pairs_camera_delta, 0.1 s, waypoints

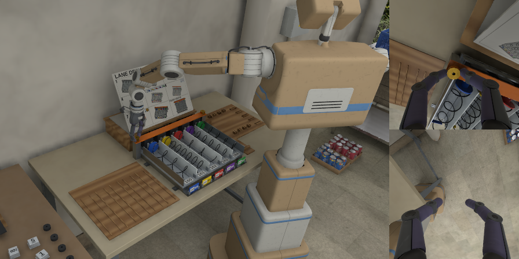R 731 -195 2091, -9 83 55, 97 -6 24, 45, tips 0 -31 145, 0 31 146. L -271 35 1699, -9 83 55, 35 -49 80, 22, tips 0 19 146, 0 -20 146. Base. Camera 1105, 9 -83 -55

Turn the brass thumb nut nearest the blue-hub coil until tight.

R: position x=+0 y=+0 z=-1 rotation rx=+0.1 ry=-0.1 rz=-0.2 grip=+1 thumb thumb_x=+0 thumb_y=+0 thumb_z=+0 index index_x=+0 index_y=+0 index_z=+0 | L: position x=+1 y=+1 z=-1 rotation rx=+2.6 ry=-23.6 rz=-15.7 grip=+5 thumb thumb_x=+0 thumb_y=+3 thumb_z=+0 index index_x=+0 index_y=-3 index_z=+0 | base forward=+0 left=+0 turn_left=+0.0
